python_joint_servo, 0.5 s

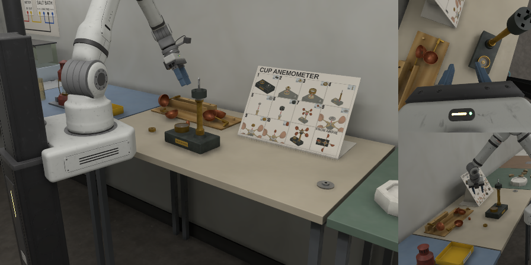R joints -28 29 109 -37 53 -72, 538 131 214, 15 -46 -87, -83 -54 14, 50. Torso joints 606. Base. Camera -444 -1187 594, 58 74 -34, 78 -63 -2
arm.servo_j([-0.485, 0.502, 1.908, -0.641, 0.932, -1.259])
arm.gripper.move(0.050)
torso.move(0.606)
base.move(0.000, 0.000, 0.000)

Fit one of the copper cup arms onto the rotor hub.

arm.servo_j([-0.595, 0.692, 1.640, -0.563, 0.805, -1.670])
arm.gripper.move(0.026)
